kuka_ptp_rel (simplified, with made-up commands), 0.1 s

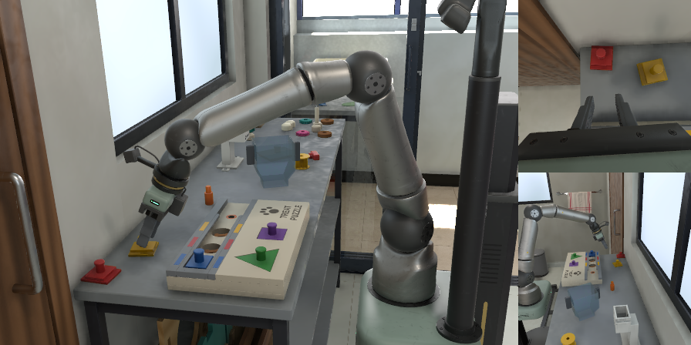R joints -53 17 -28 96 -4 46 27, 554 252 98, 43 3 -90, 5 -100 0, 34. Torso joints 307. Camera 107 1162 569, 21 -92 -33, -98 -21 -3

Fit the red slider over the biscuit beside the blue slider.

PTP_REL {A1 2.83, A2 3.16, A3 1.14, A4 -3.89, A5 2.13, A6 0.46, A7 -3.07}
